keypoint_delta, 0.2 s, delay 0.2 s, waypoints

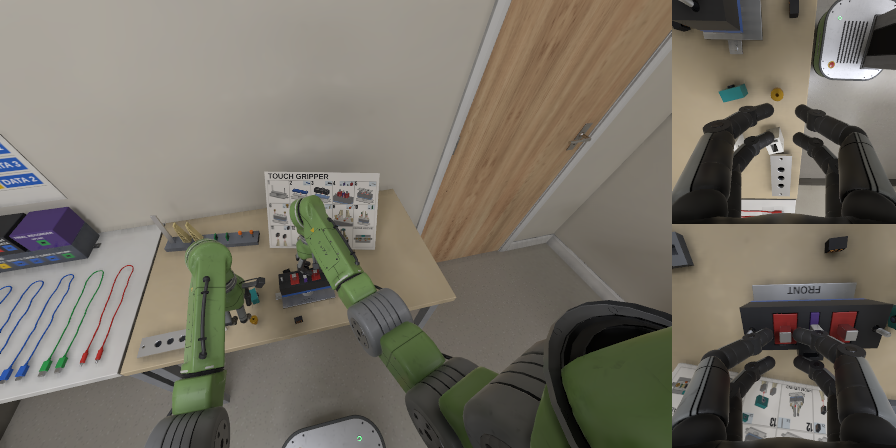R -69 706 457, 0 100 1, -97 1 -22, 21, tips 18 -19 146, 18 18 145, -18 19 146, -18 -19 146. L -266 691 303, 0 100 0, 21 0 -98, 23, tips 18 19 146, 18 -19 147, -18 -19 147, -18 19 146. Base. Camera 820, 0 74 67, 100 0 0

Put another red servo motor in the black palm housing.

R520480511512500501488500495t500500500i500510503m500500500r500500500 L460500490503500487497500513t500508500i500492499m500491499r500509500 B499500500
